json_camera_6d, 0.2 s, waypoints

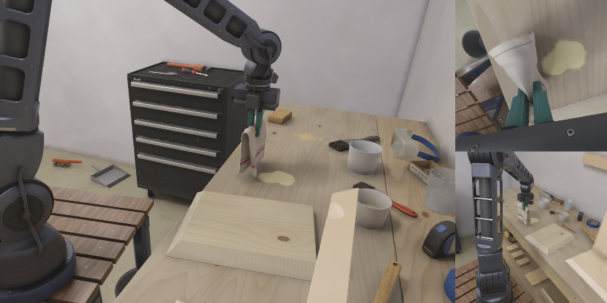R 73 -55 905, -3 90 44, 94 18 -29, 8. Camera 1471, 4 -90 -44
{"arm": {"position": [0.073, -0.055, 0.905], "rotation": [0.339, -0.404, 0.850, 0.940, 0.178, -0.290], "gripper": 0.008}}

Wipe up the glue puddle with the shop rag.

{"arm": {"position": [0.073, -0.052, 0.906], "rotation": [0.335, -0.401, 0.853, 0.942, 0.180, -0.285], "gripper": 0.006}}
